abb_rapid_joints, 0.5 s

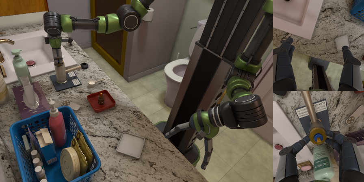R joints 20 33 59 -35 -89 -94, 621 -468 149, 4 8 -100, 27 96 9, 38, tips 0 -30 144, 12 26 146, -12 24 147. L joints 26 -5 118 49 -100 87, 479 299 215, 34 0 -94, 24 -97 9, 126, tips 0 75 145, 12 -74 147, -12 -74 147. Torso joints 831. Base. Camera 885 431 776, -52 -53 -67, -78 61 13
T_ROB_R: MoveAbsJ [19.8,33.5,59.2,-34.7,-89.2,-94.1], vmax, fine, tool0;
T_ROB_R: g_MoveTo 38.2;
T_ROB_R: Set_thumb [0.0,-30.0,144.2];
T_ROB_R: Set_index [11.5,26.2,146.4];
T_ROB_R: Set_middle [-11.5,24.4,146.6];
T_ROB_L: MoveAbsJ [26.1,-4.7,118.5,49.1,-99.8,86.7], vmax, fine, tool0;
T_ROB_L: g_MoveTo 126.1;
T_ROB_L: Set_thumb [0.0,75.2,145.4];
T_ROB_L: Set_index [11.5,-74.1,146.5];
T_ROB_L: Set_middle [-11.5,-74.1,146.5];
Set_torso [831.1];
Set_base [0.0,0.0,0.0];

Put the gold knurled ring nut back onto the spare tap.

T_ROB_R: MoveAbsJ [22.7,44.5,39.7,-15.8,-113.3,-29.9], vmax, fine, tool0;
T_ROB_R: g_MoveTo 23.0;
T_ROB_R: Set_thumb [0.0,-17.0,140.8];
T_ROB_R: Set_index [11.5,14.7,143.4];
T_ROB_R: Set_middle [-11.5,13.6,143.3];
T_ROB_L: MoveAbsJ [26.2,-4.7,118.5,49.1,-99.9,86.7], vmax, fine, tool0;
Set_base [-0.1,0.0,0.0];
